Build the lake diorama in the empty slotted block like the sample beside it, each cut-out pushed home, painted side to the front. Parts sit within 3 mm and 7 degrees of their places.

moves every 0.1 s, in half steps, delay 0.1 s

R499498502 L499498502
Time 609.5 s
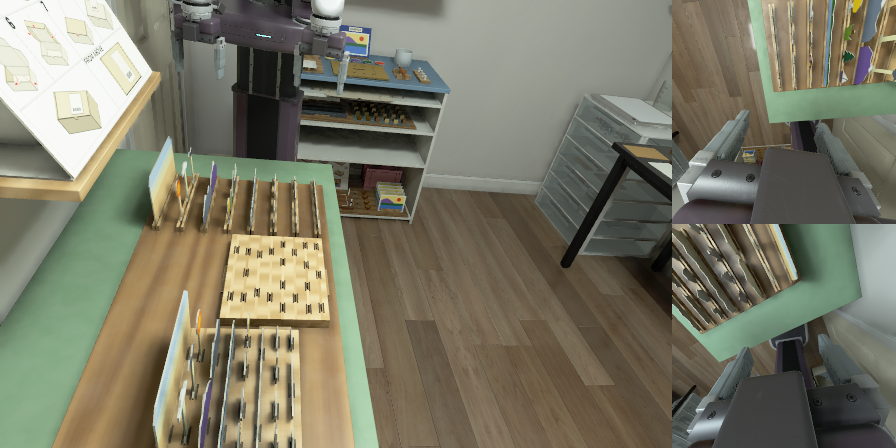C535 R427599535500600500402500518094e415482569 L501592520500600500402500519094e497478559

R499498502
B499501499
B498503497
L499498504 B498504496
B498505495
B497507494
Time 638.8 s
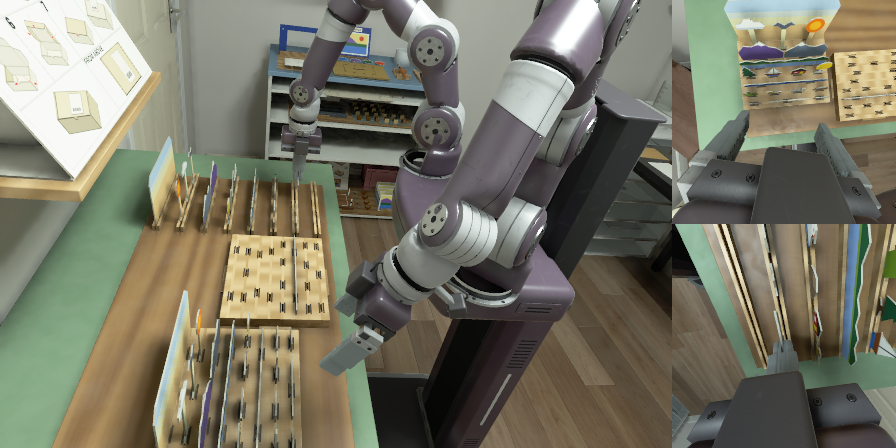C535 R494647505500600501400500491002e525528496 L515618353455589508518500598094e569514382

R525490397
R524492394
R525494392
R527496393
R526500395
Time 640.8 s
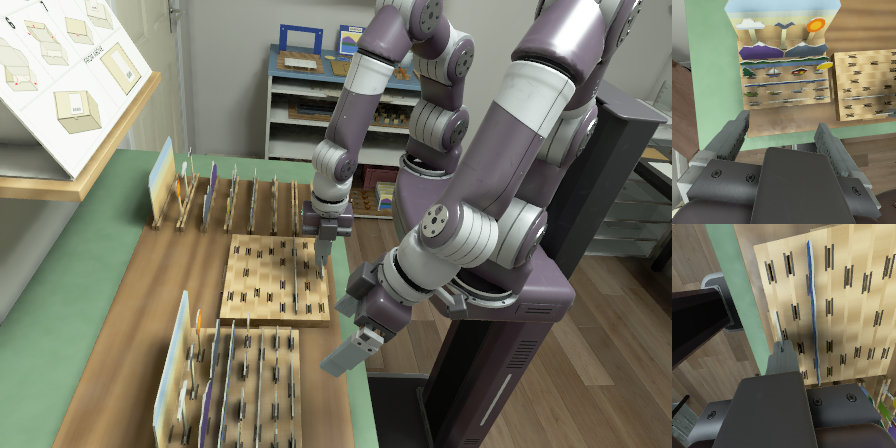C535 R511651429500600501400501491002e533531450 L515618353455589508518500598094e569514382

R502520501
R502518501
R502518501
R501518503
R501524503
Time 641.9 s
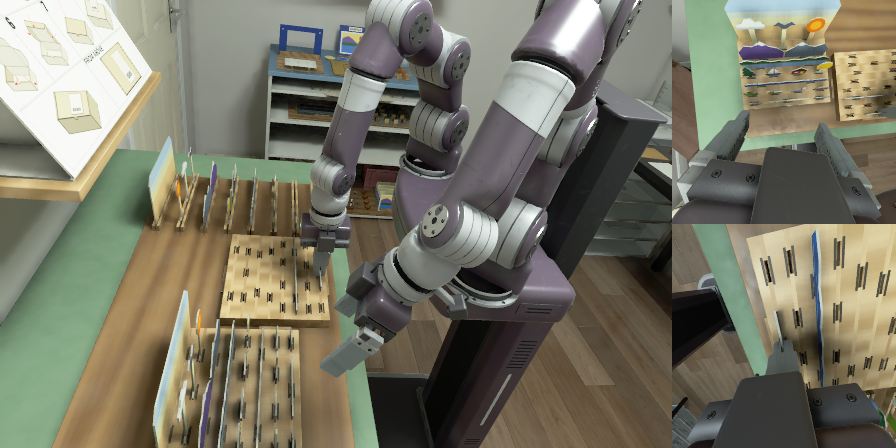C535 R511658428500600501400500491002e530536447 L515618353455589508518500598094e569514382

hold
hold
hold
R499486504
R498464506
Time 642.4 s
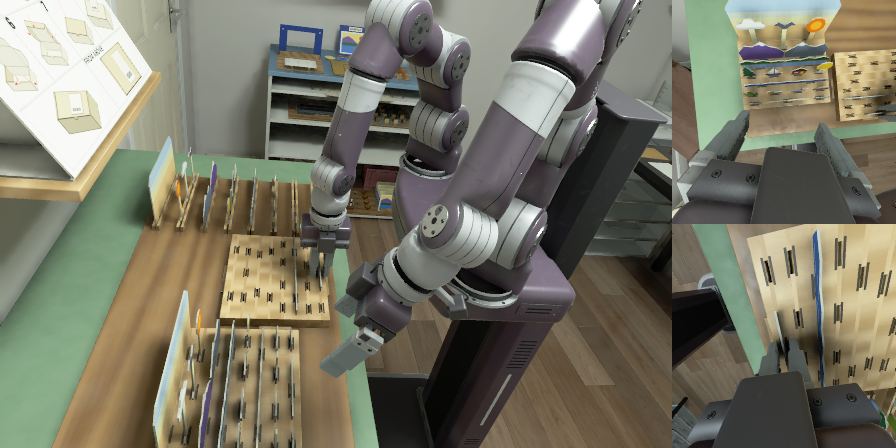C535 R511658428500600501400501491017e530536446 L515618353455589508518500598094e569514382

R491454528
R481462566
R469476595
R464488606
R464498610
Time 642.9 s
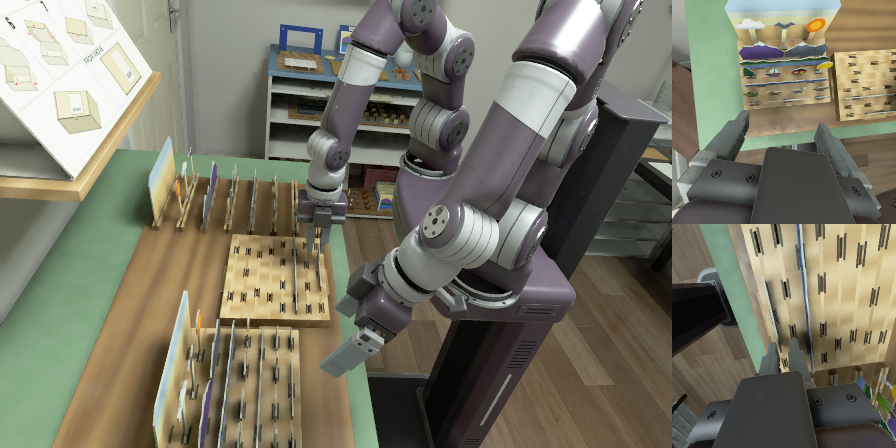C535 R507650439500600500400500491017e531529457 L515618353455589508518500598094e569514382

R465506611
R465516608
R467526602
R475538579
R487548542
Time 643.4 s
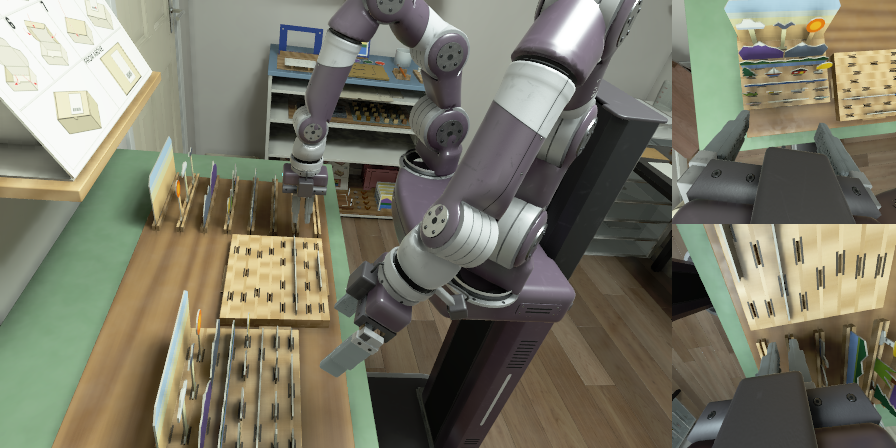C535 R497653469501600500400501491017e521532475 L515618353455589508518500598094e569514382

R497542515
R501522503
hold
hold
hold
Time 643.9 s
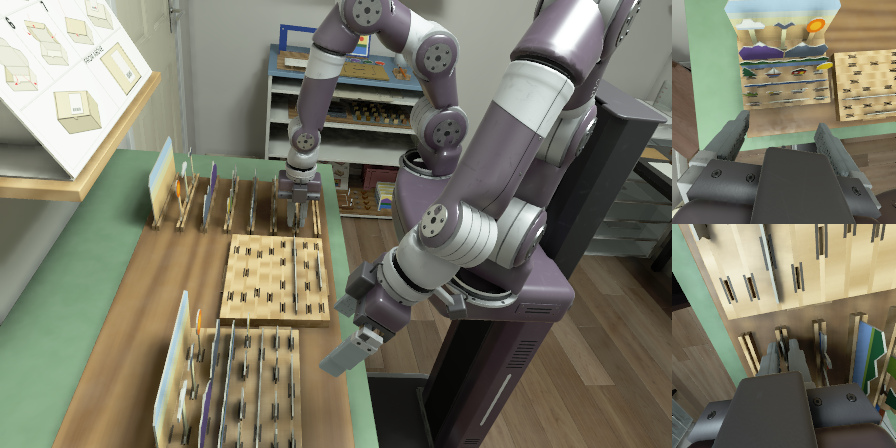C535 R496660472501600500400501491017e517536475 L515618353455589508518500598094e569514382

R502498501500500500484
hold
hold
hold
R502486501
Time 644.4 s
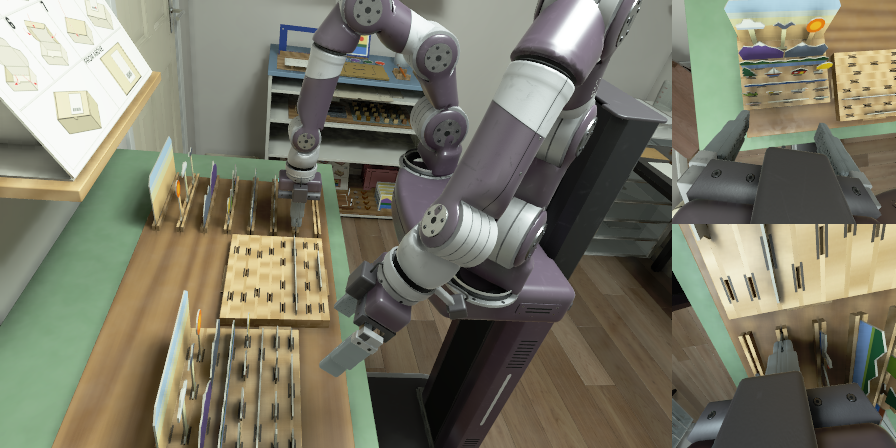C535 R496660472501600501400501491002e517536475 L515618353455589508518500598094e569514382

R503462499
R514442483
R533438453
R548450426
R557472413
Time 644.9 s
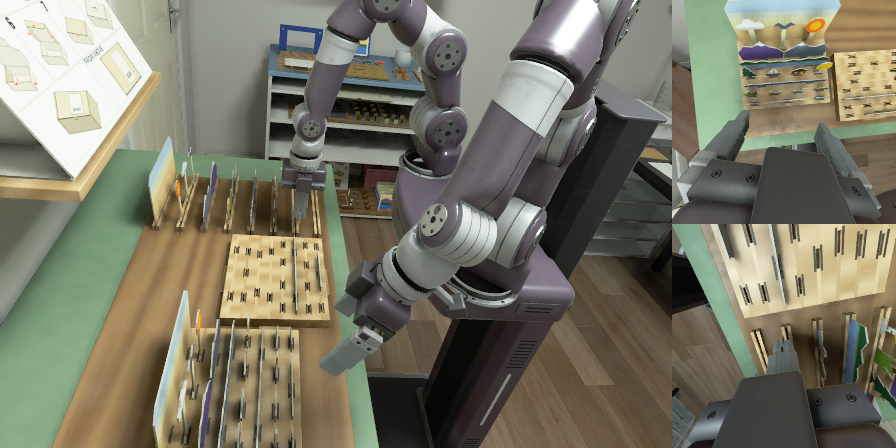C535 R499650468500600501400500491002e525528473 L514618353455589508518500598094e569514382

R550498423
R535524451
R518530476
hold
R501504498
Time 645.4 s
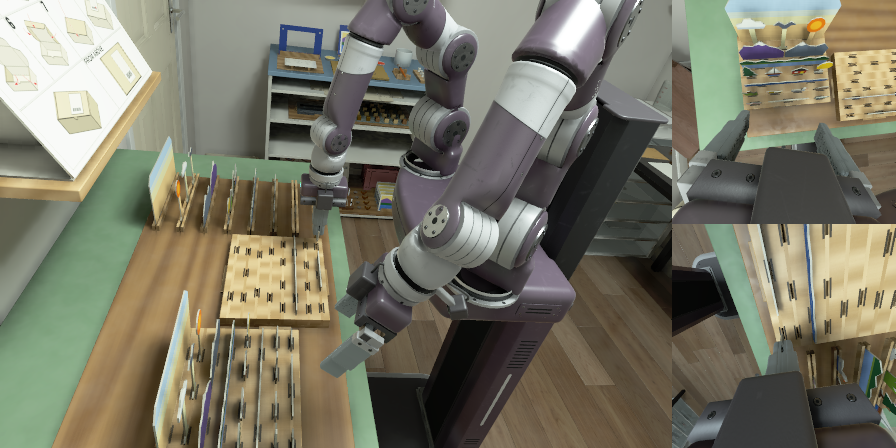C535 R509650452500600501400501491002e531528463 L515618353455589508518500598094e569514382

hold
hold
R501508498
R501516498499500502500
R500520500
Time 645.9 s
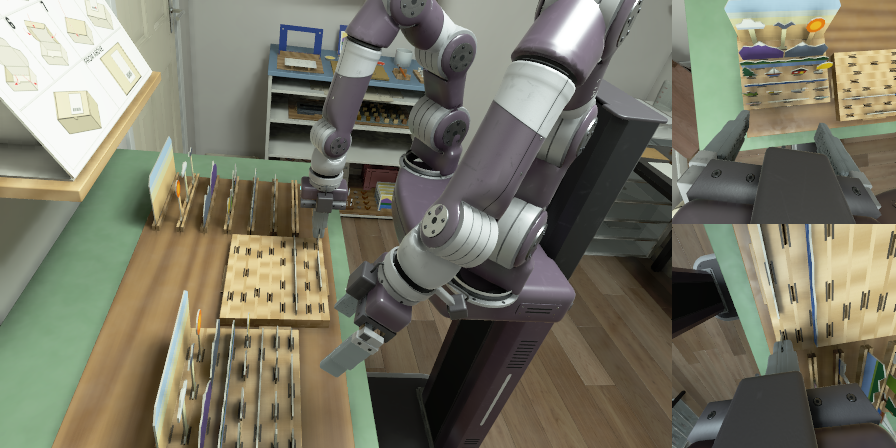C535 R509652452501600501400501491002e530529463 L515618353455589508518500598094e569514382

R502518501
R502518501
R502520501
R502528501
R500528500
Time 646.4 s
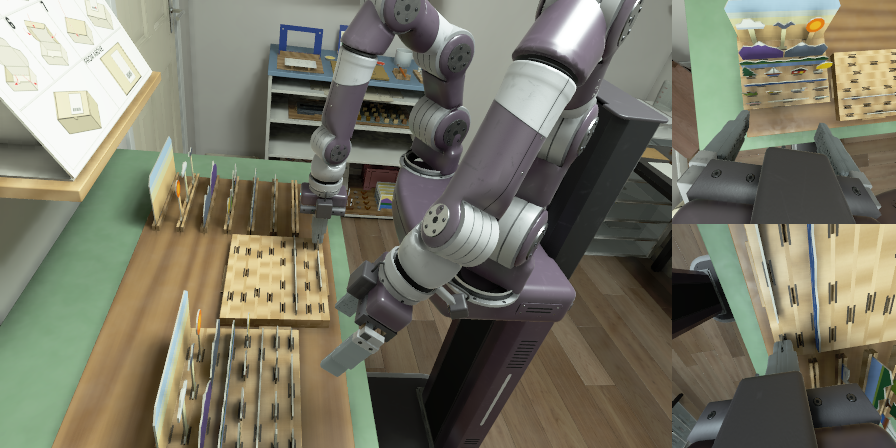C535 R509656452500600500400500491002e527532461 L515618353455589508518500598094e569514382

R500512500
R502504501
hold
hold
hold
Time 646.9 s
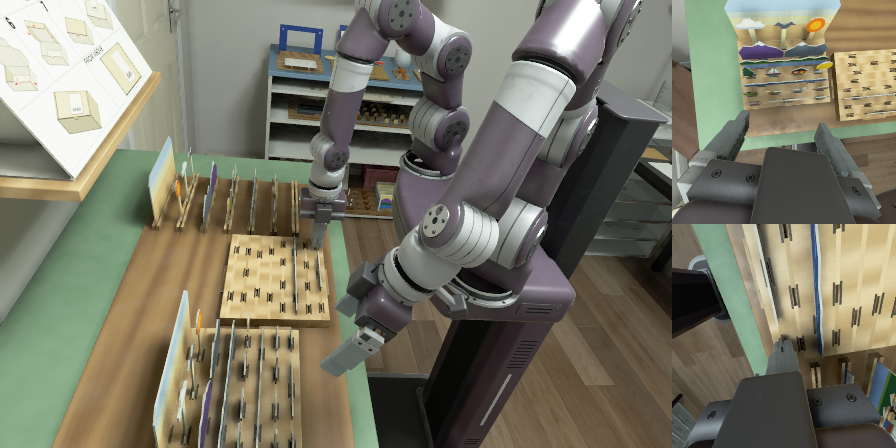C535 R509658452500600500400500491002e526533461 L515618353455589508518500598094e569514382

hold
R500504500500500500515
hold
hold
hold
R502486501
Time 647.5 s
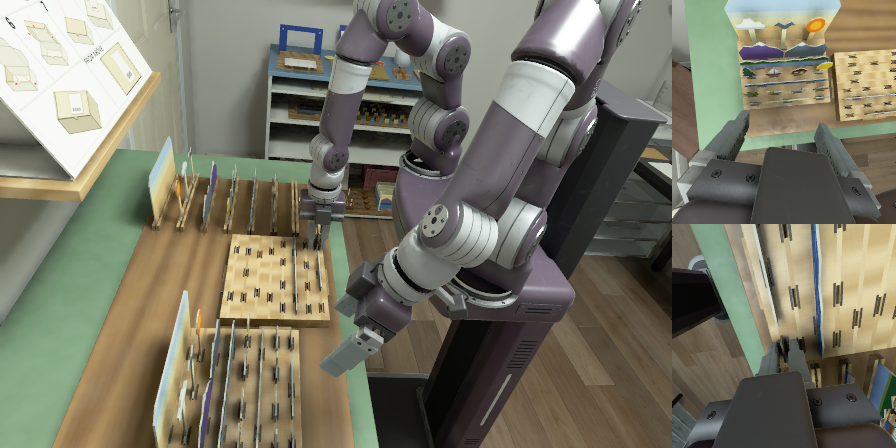C535 R509659451500600501400500491017e525534460 L515618353455589508518500598094e569514382

R502464501
R497450515
R485448541
R473460566
R465480587
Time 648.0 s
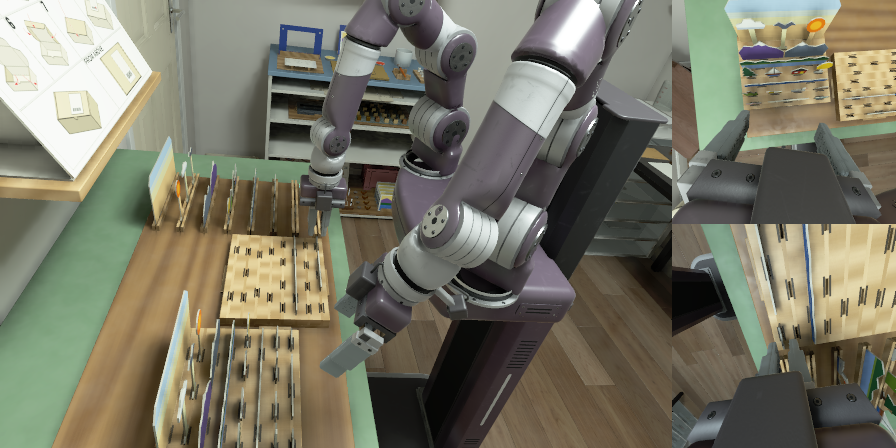C535 R508650455500600500400500491017e530527466 L515618353455589508518500598094e569514382

R461498596
R460510601
R463522593
R468540582
R478550560
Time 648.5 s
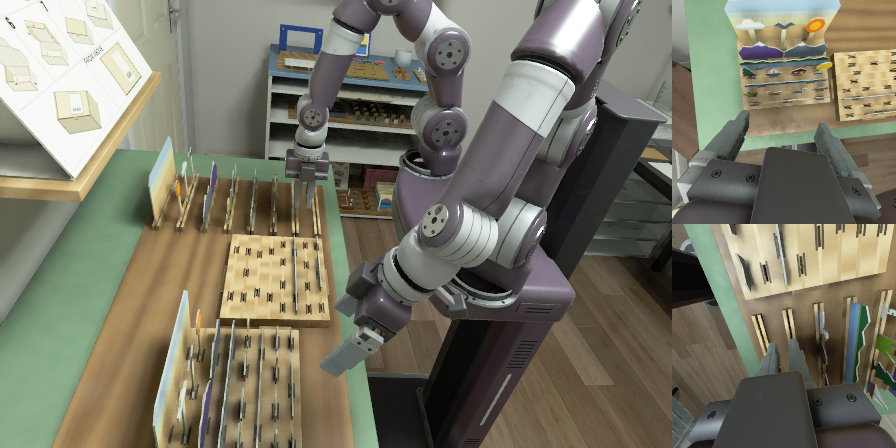C535 R498650478500600499400500491017e525528480 L515618353455589508518500598094e569514382

R489554531
R499540509
R502520501
hold
R502500501500500500500
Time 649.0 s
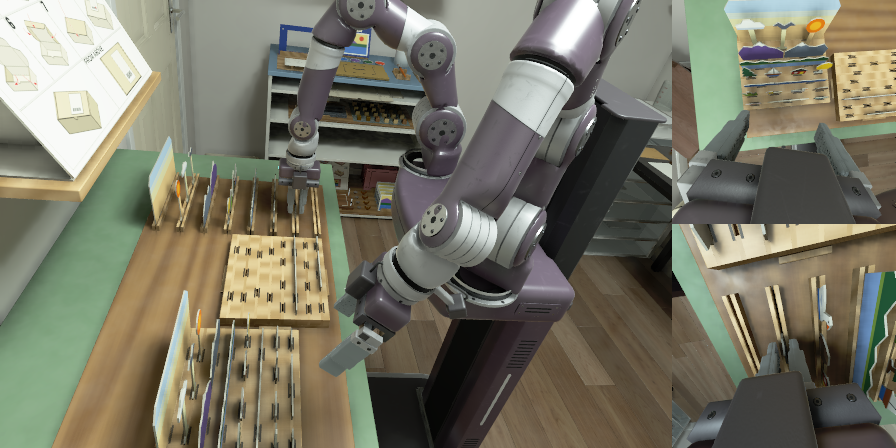C535 R495660485500600500400500491017e516536485 L514618353455589508518500598094e569514382

hold
hold
hold
R500498500500500500484
hold
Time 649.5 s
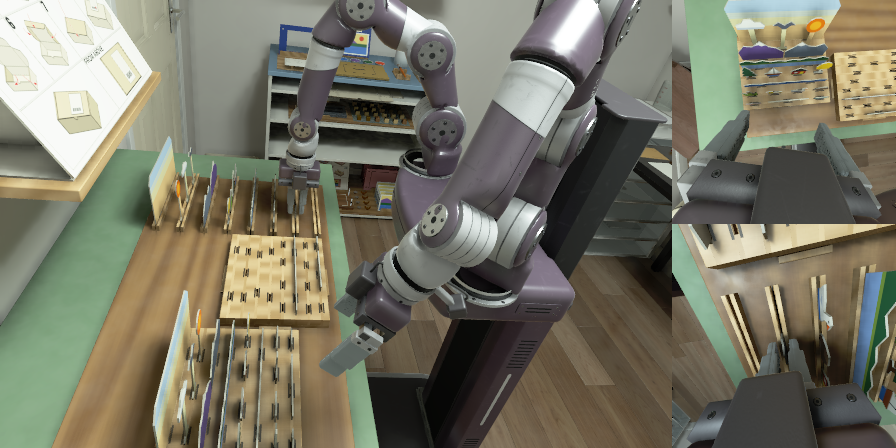C535 R495660486500600500400500491012e516536485 L515618353455589508518500598094e569514382

hold
hold
R503486499
R503462499
R506446480
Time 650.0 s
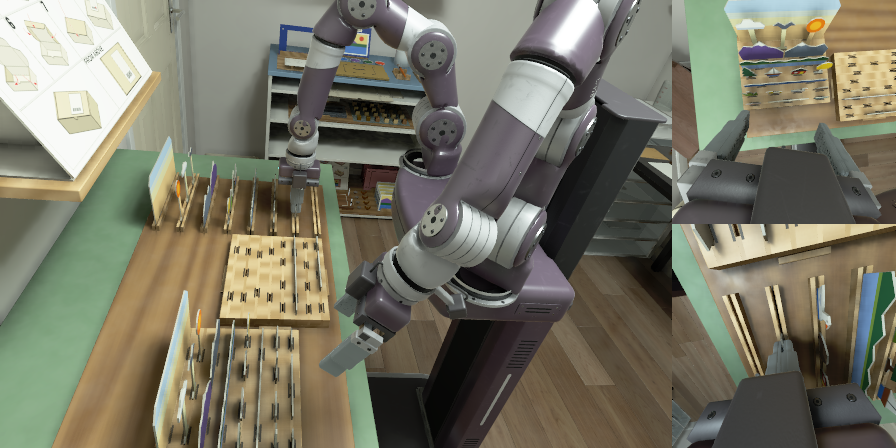C535 R495658485500600500400500491002e517536485 L514618353455589508518500598094e569514382

R513444447
R521454416
R526468398
R525480389
R526486388
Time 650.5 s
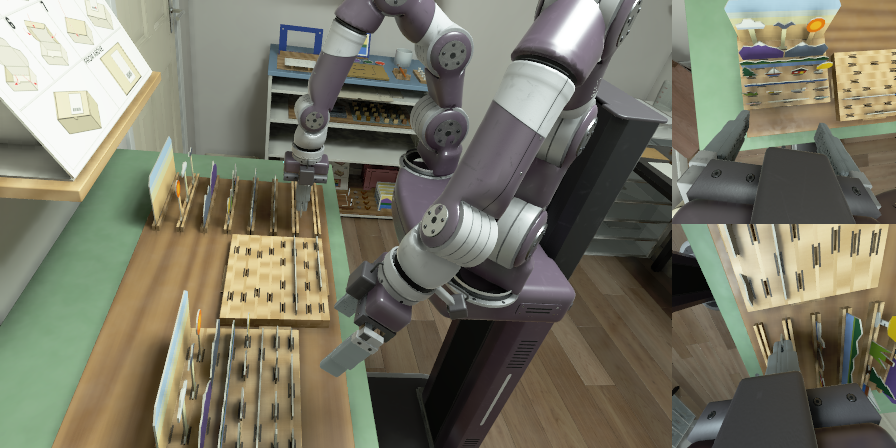C535 R499647468500600501400500491002e527527476 L515618353455589508518500598094e569514382

R526490388
R528494387
R528496387
R527496386
R527498386
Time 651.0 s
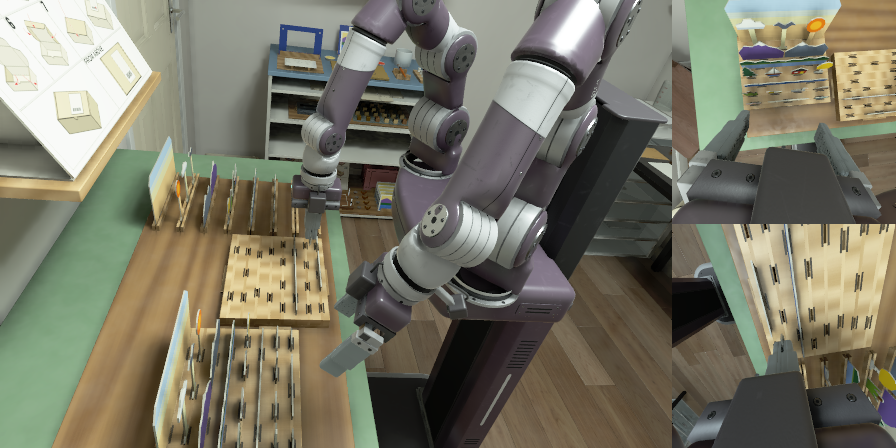C535 R505645439500600502400500491002e533527460 L515618353455589508518500598094e569514382

R527502389
R527506389
R525510392
R522520412
R517532442
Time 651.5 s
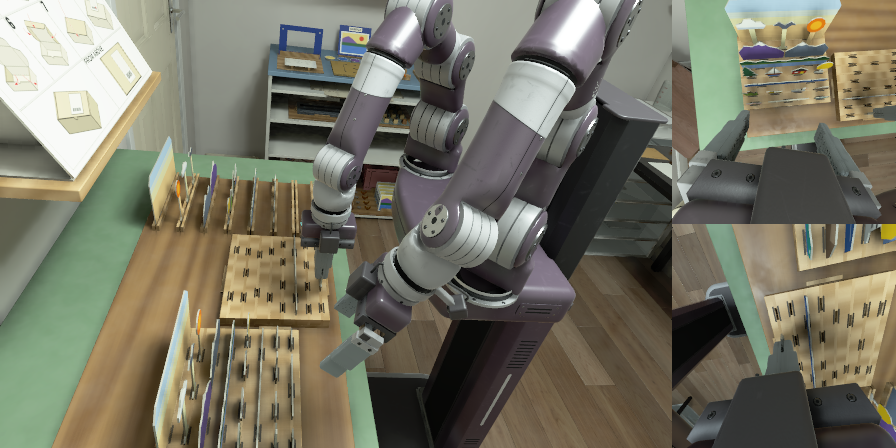C535 R512646411500600501400500491002e537532444 L515618353455589508518500598094e569514382

R509530472
R504516491
hold
hold
hold
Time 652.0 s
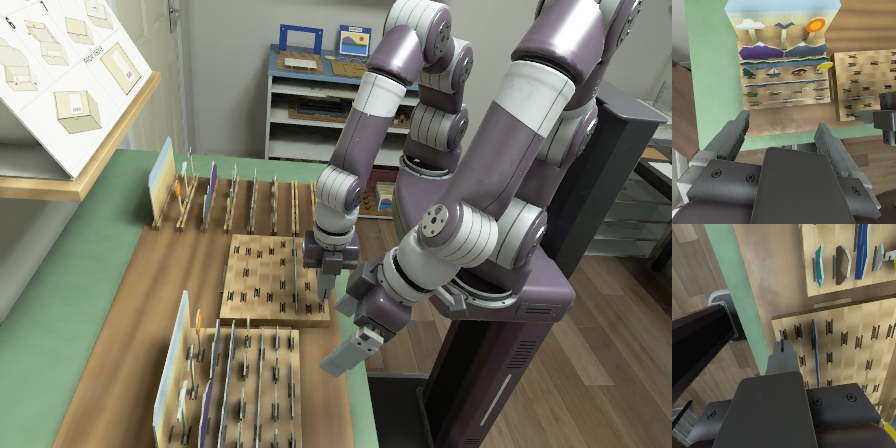C535 R514651405500600500400500491002e536536438 L515618353455589508518500598094e569514382

R500508500
R500516500
R501520503
R501516503
R501518503
R502520501
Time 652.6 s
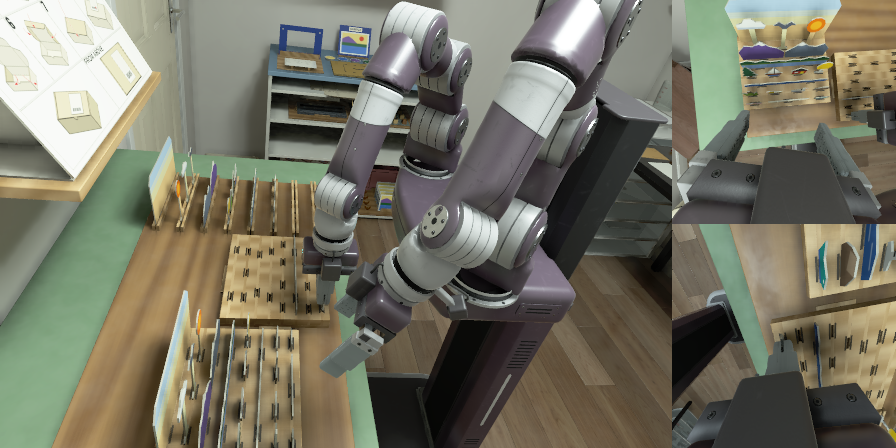C535 R514655405500600501400500491002e535539436 L515618353455589508518500598094e569514382

R502520501
R502520501
R502512501
R502504501
R502502501
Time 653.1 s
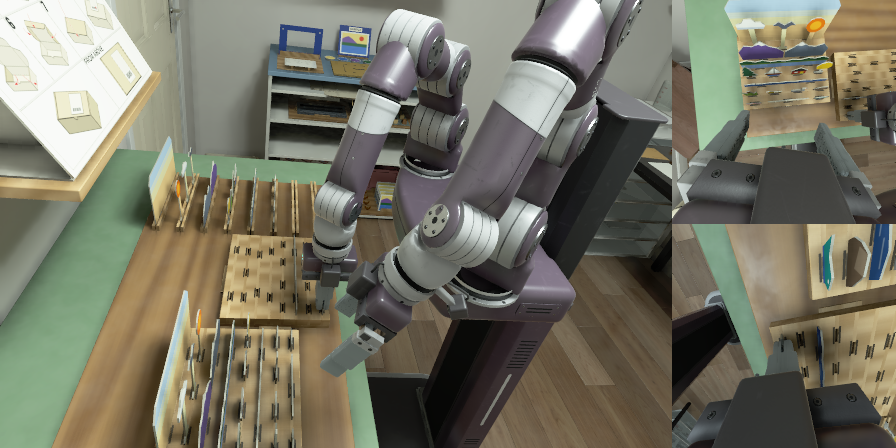C535 R514658405500600500400500491002e534541435 L515618353455589508518500598094e569514382

hold
hold
R502502501500500500514
hold
hold
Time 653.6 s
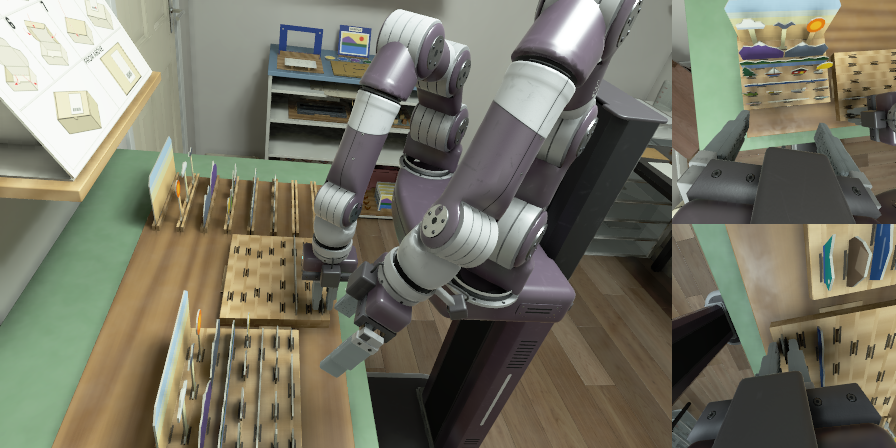C535 R514658405500600501400500491016e534541435 L515618353455589508518500598094e569514382

hold
R501494503
R501474503
R497452508
R486444539
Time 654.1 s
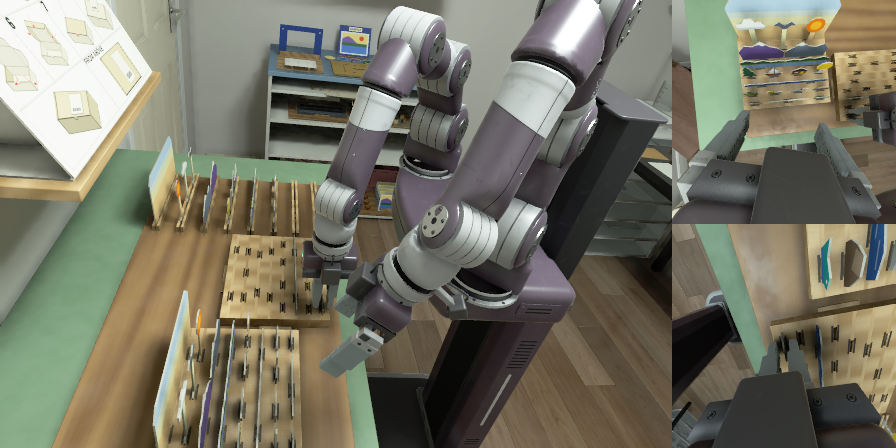C535 R514655405500600501400500491016e535540436 L515618353455589508518500598094e569514382

R475452572
R466466595
R460476605
R459486610
R460490608
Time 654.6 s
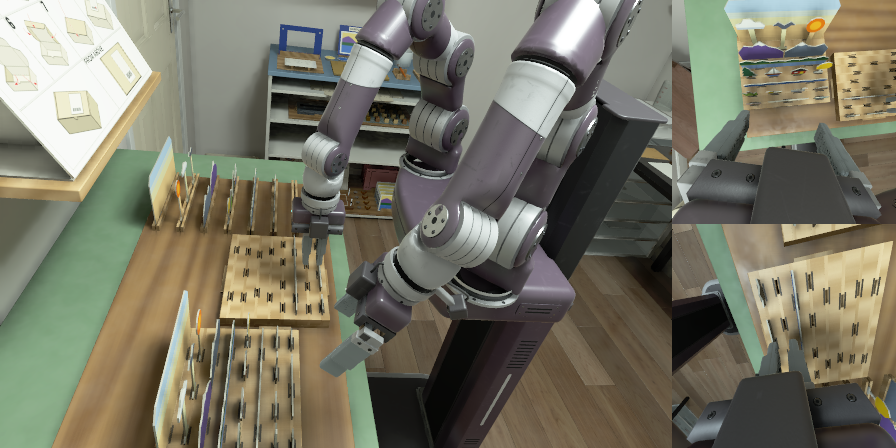C535 R505645425500600500400500491016e534530450 L515618353455589508518500598094e569514382

R460494608
R459496610
R459500610
R459502610
R459504610
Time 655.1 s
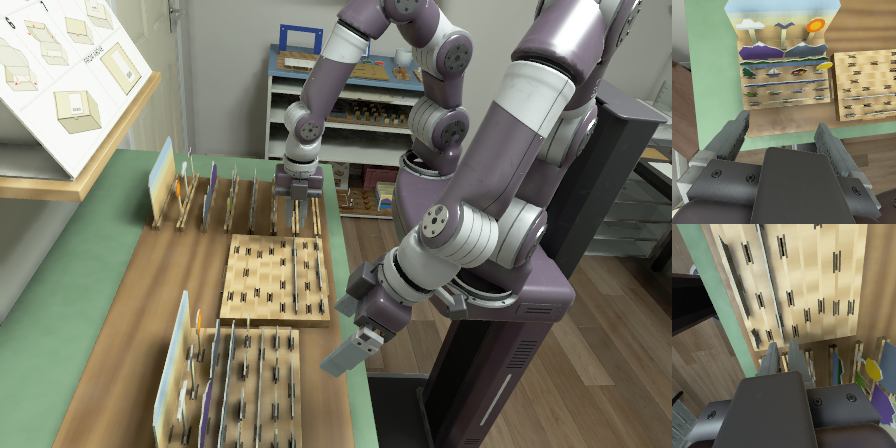C535 R495645452501600499400501491016e529527465 L515618353455589508518500598094e569514382

R459508610
R459512610
R462518606
R466534592
R472550575
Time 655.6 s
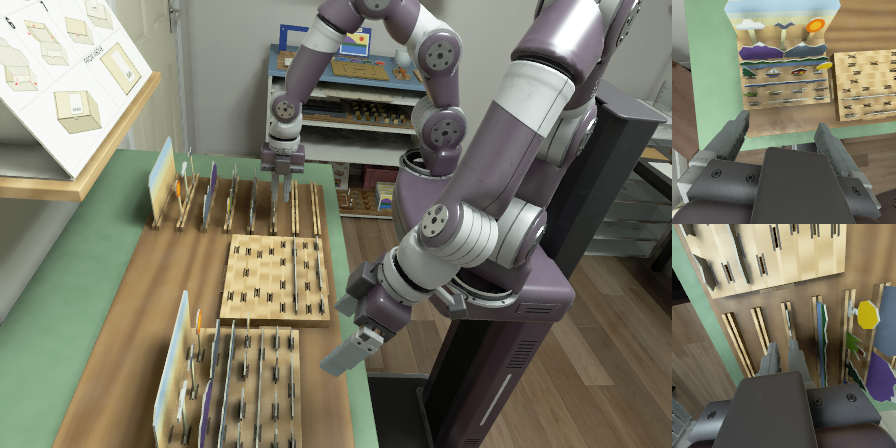C535 R484648480501600499400501491016e521530480 L515618353455589508518500598094e569514382

R483558544
R495556518
R501536503
hold
hold
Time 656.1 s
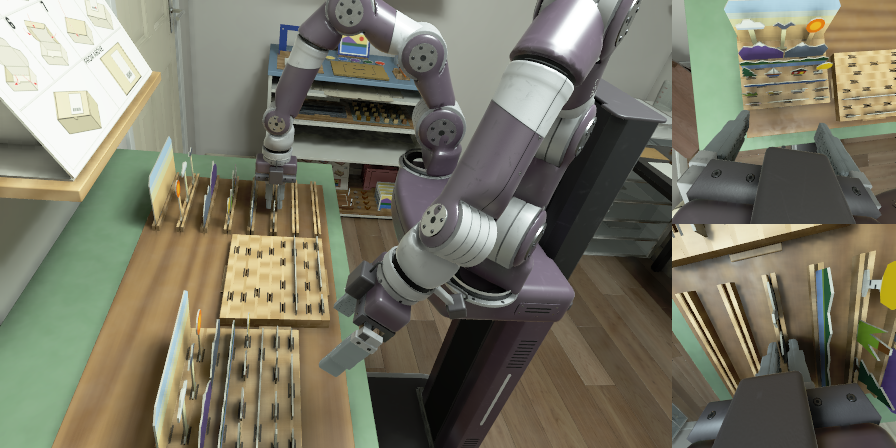C535 R481660487501600500400501491016e512540486 L514618353455589508518500598094e569514382

hold
hold
R502500501500500500484
hold
hold
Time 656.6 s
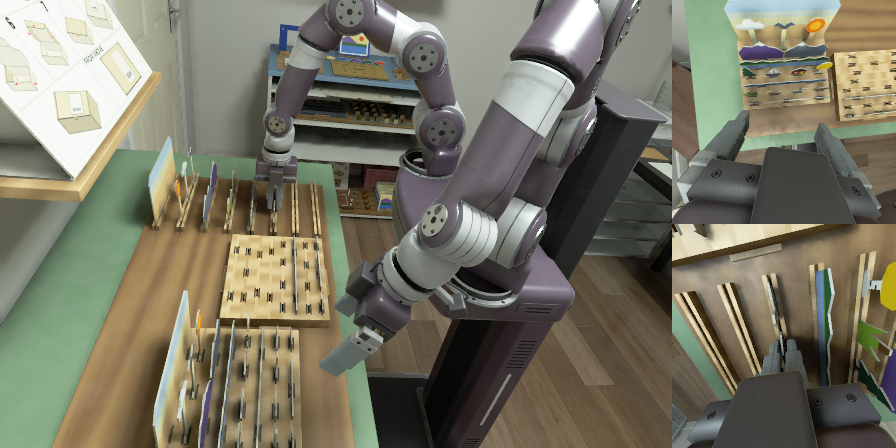C535 R481660487501600500400501491001e512540486 L515618353455589508518500598094e569514382

hold
R502494501
R502476501
R503456499
R502432497
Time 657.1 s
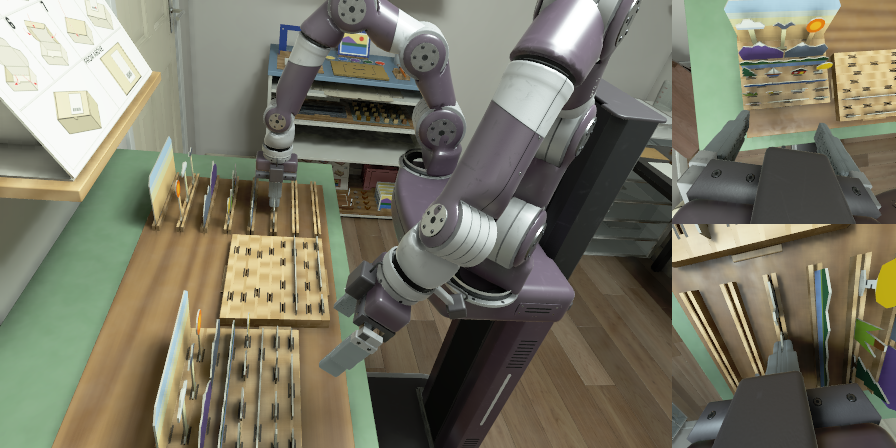C535 R481657487501600500400501491001e513539486 L514618353455589508518500598094e569514382

R505420492
R523434465
R540458435
R551480419
R554492414
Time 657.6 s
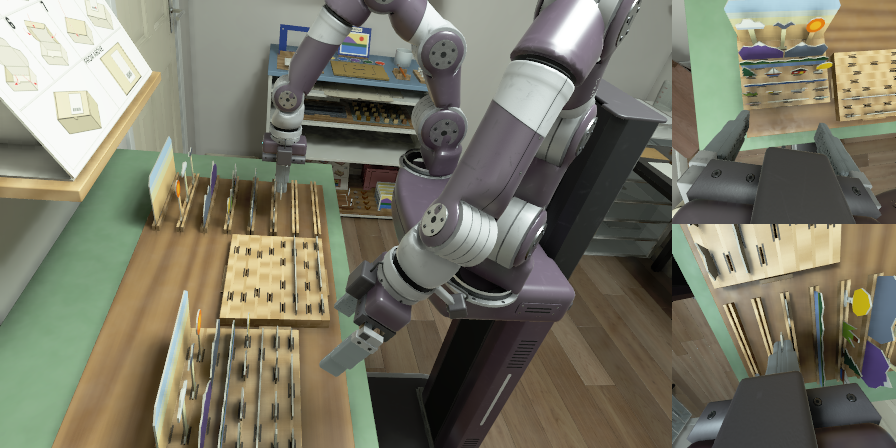C535 R486642478500600501400500491001e524528482 L515618353455589508518500598094e569514382

R554502414
R554510414
R551520419
R547528428
R531536453e484518463
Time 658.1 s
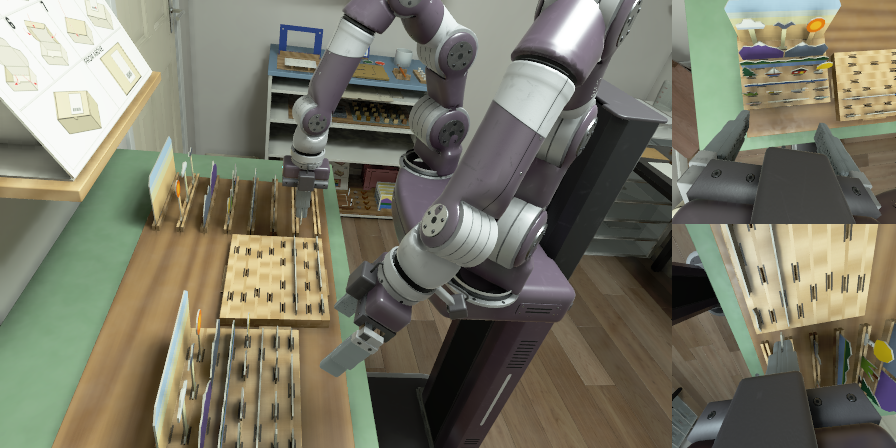C535 R500644457500600501400500491001e531526470 L515618353455589508518500598094e569514382

R517538478e474522474
R507526493e480518487
R503510499e493508496
Re499502502
hold
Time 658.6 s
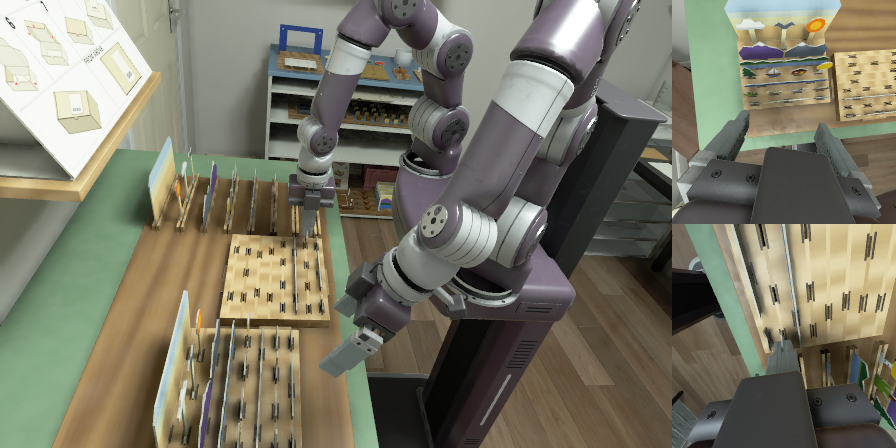C535 R503651452500600501400500491001e528529464 L515618353455589508518500598094e569514382

R502500501
R501508498
R501516498
R502518501
R502516501
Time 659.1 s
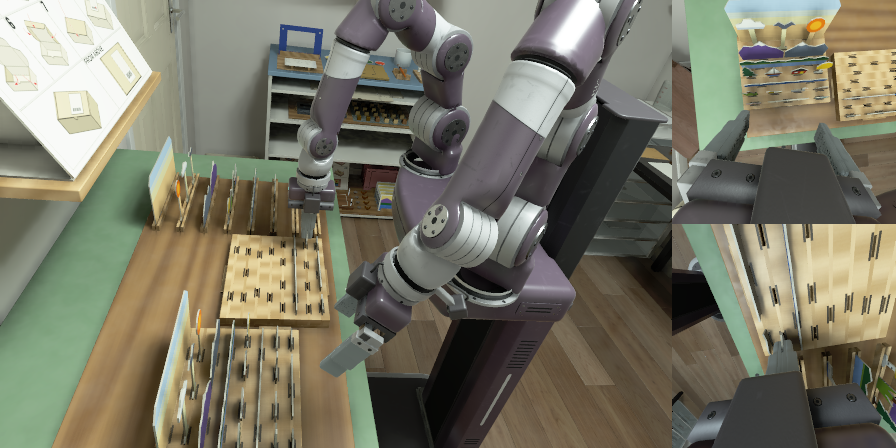C535 R503653452501600501400501491001e526531463 L515618353455589508518500598094e569514382

R502516501
R502518501
R502522501
R502522501
R502512501
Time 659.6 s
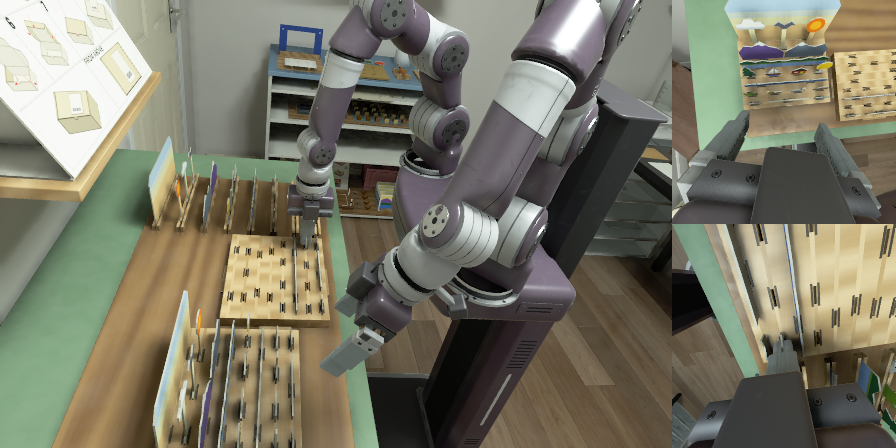C535 R503658452500600500400500491001e523534462 L515618353455589508518500598094e569514382

R502502501
hold
hold
hold
R502502501500500500515
hold
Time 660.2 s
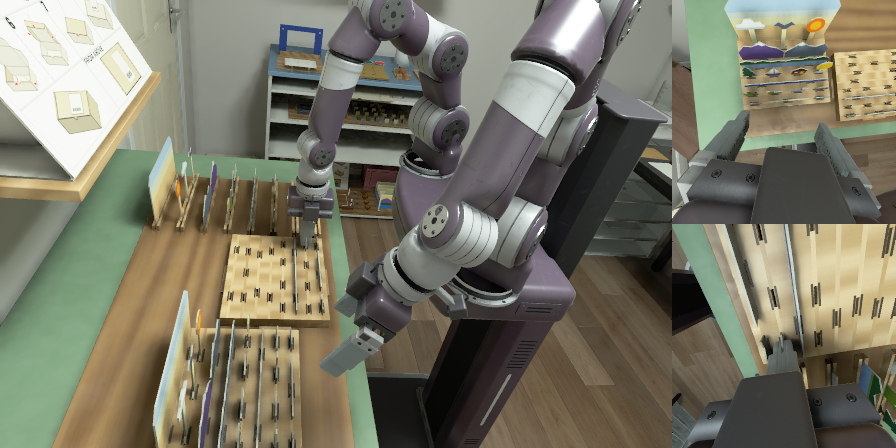C535 R503658452500600500400500491001e523534462 L515618353455589508518500598094e569514382

hold
hold
R499494502
R501474503
R500454507
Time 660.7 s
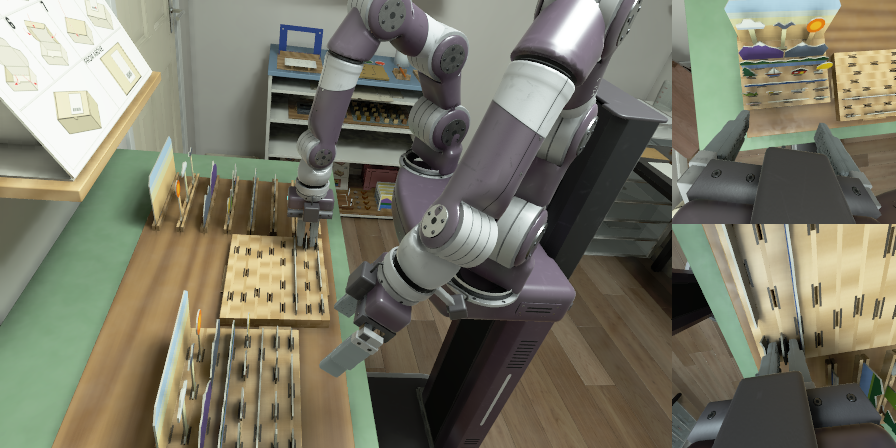C535 R503658452500600500400500491016e523534462 L515618353455589508518500598094e569514382

R492444531
R481446559
R470460586
R466476600
R463488605
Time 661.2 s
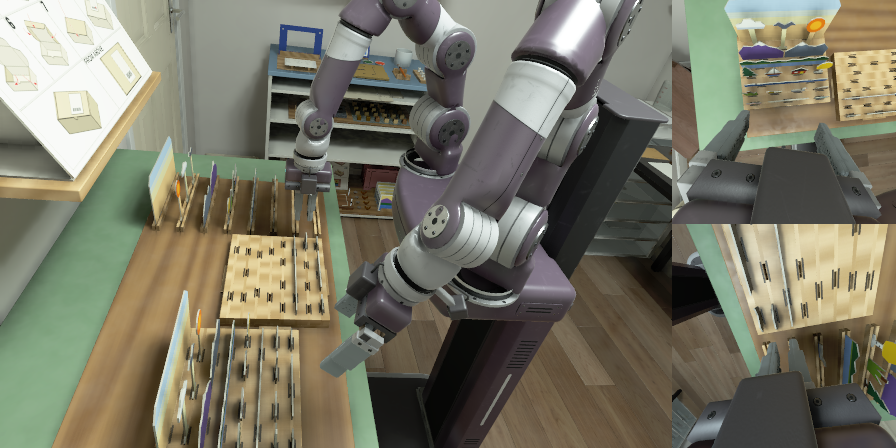C535 R499646462500600500400500491016e529526472 L515618353455589508518500598094e569514382

R463494605
R464498606
R464500606
R464504606
R463506605
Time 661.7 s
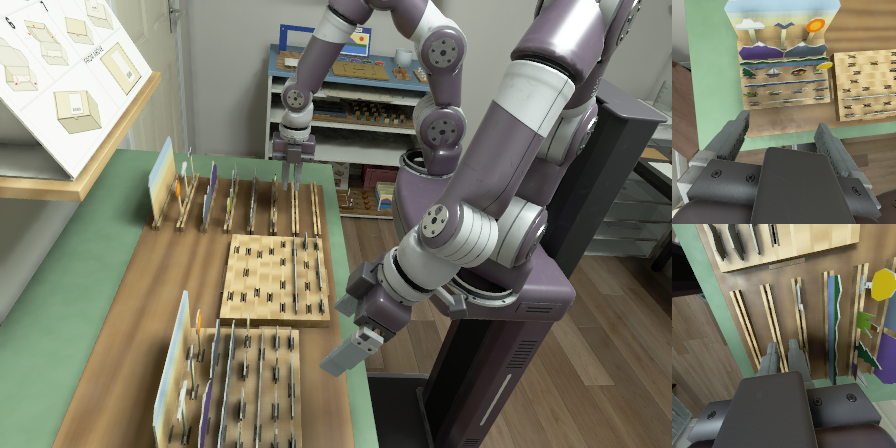C535 R489644489501600499400501491016e525527487 L515618353455589508518500598094e569514382

R463512605
R465522601
R470542586
R480558563
R490562534
